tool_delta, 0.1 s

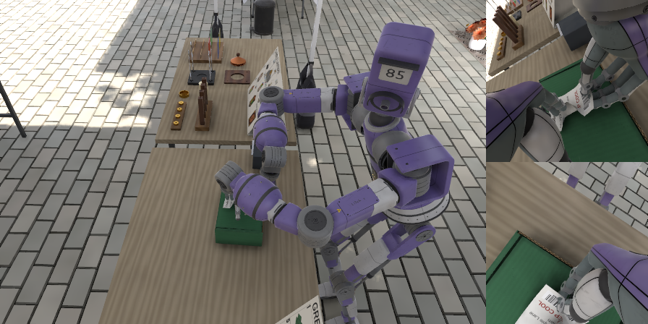R 48 994 913, -70 71 7, 70 71 -7, 0, tips 15 39 124, 21 51 125, 4 50 124, -13 47 122. L -11 980 852, 7 98 -20, 10 -21 -97, 96, tips 15 12 123, 21 -105 124, 4 -106 125, -13 -107 122. Base. Camera 1108, 1 67 74, 100 -1 0

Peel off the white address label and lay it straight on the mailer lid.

R500505502500500500500t500510497i499494497m500495498r500501500 L502496502500500500500t500500500i500500500m500500500r500500500
